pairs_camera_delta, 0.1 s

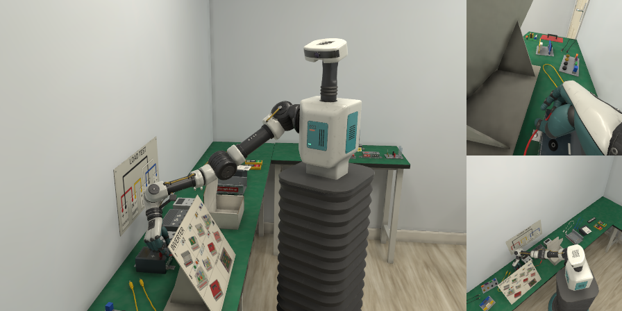R -249 369 1648, 48 87 11, -28 27 -92, 9, tips 15 30 125, 16 63 125, 7 43 73, -10 40 65, -22 39 59. Base. Camera 920, -1 -96 -30

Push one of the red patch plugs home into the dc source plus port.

position x=+4 y=+11 z=+8 rotation rx=+0.6 ry=+0.5 rz=-0.9 grip=+1 thumb thumb_x=+0 thumb_y=+0 thumb_z=+0 index index_x=+0 index_y=+0 index_z=+0 middle middle_x=+0 middle_y=+0 middle_z=+2 ring ring_x=+0 ring_y=+0 ring_z=+2 little little_x=+0 little_y=+0 little_z=+0 | base forward=+0 left=+0 turn_left=+0.0
